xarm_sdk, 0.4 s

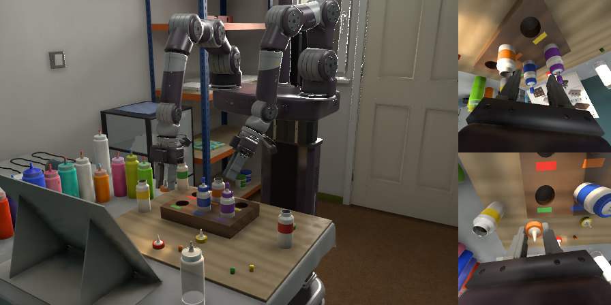R 500 -109 123, 18 3 -98, -18 98 0, 32. L 386 57 158, 50 -24 -83, 71 67 22, 53. Base. Camera 1358 728 597, -78 -54 -30, -57 82 -1
right.set_servo_cartesian([500.0, -108.7, 122.9, 179.9, 10.5, -169.8])
right.set_gripper_position(293)
left.set_servo_cartesian([386.4, 57.5, 157.9, 165.0, 30.3, 125.9])
left.set_gripper_position(478)
base.move(0.0, 0.0, 0.0)

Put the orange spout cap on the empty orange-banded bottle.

right.set_servo_cartesian([413.2, -39.9, 166.8, 180.0, 10.7, -157.2])
right.set_gripper_position(195)
left.set_servo_cartesian([356.9, 29.9, 127.8, 177.3, 54.6, 127.3])
left.set_gripper_position(536)
base.move(0.1, -0.1, 0.0)
